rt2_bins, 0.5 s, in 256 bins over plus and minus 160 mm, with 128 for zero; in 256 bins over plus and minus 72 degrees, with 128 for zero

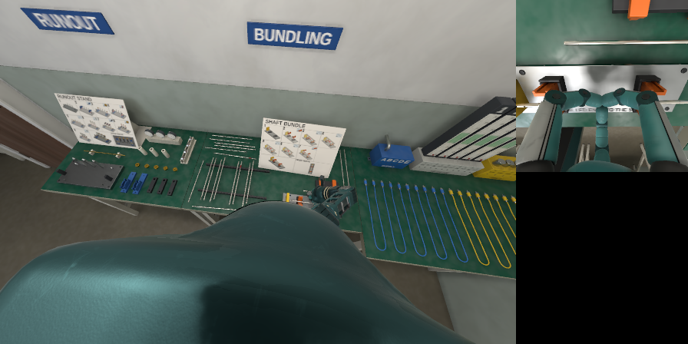R 450 -198 816, 0 0 -100, -39 -92 0, 2, tips 0 -7 137, 6 4 138, -12 7 137. Base. Camera 92 17 1700, 46 13 -88, 27 -96 0

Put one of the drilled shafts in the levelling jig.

0 128 134 123 128 128 127 254 128 128 128 128 128 128 128 128 128 128 128 128
